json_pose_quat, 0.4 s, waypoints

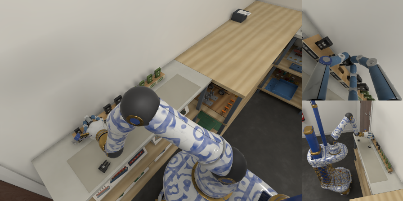R 643 182 117, 97 -6 -25, 9 -83 54, 18, tips 0 -20 147, 2 1 143, -23 16 149. Base. Camera 101 283 793, 45 -45 -77, -73 -69 -2
{"arm": {"position": [0.643, 0.182, 0.117], "rotation": [0.197, 0.761, 0.210, 0.581], "gripper": 0.018, "thumb": [0.000, -0.020, 0.147], "index": [0.002, 0.001, 0.143], "middle": [-0.023, 0.016, 0.149]}, "base": [0.000, 0.000, 0.000]}

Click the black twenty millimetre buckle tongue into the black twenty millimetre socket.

{"arm": {"position": [0.658, 0.192, 0.113], "rotation": [0.191, 0.750, 0.204, 0.599], "gripper": 0.014, "thumb": [0.000, -0.017, 0.147], "index": [0.002, 0.001, 0.142], "middle": [-0.021, 0.013, 0.148]}}
